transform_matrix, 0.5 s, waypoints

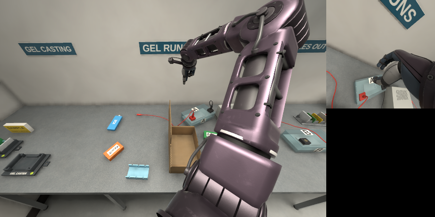R 382 -600 313, 1 0 -100, 42 -91 0, 28, tips 12 19 104, 20 59 105, 5 60 105, -8 34 55, -18 33 50. Base. Head -50 40. Camera 93 -72 613, 49 -58 -65, -77 -64 -1
matrix: 0.909 0.417 0.012 0.382 0.417 -0.909 0.005 -0.600 0.013 0.001 -1.000 0.313; gripper: 0.028; thumb: 0.012 0.019 0.104; index: 0.020 0.059 0.105; middle: 0.005 0.060 0.105; ring: -0.008 0.034 0.055; little: -0.018 0.033 0.050
base: 0.000 0.000 0.000
head: -0.876 0.705

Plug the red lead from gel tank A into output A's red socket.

matrix: 0.909 0.418 0.003 0.394 0.418 -0.909 0.000 -0.596 0.002 0.001 -1.000 0.312; thumb: 0.012 0.019 0.105; index: 0.020 0.060 0.105
base: 0.108 0.042 0.141
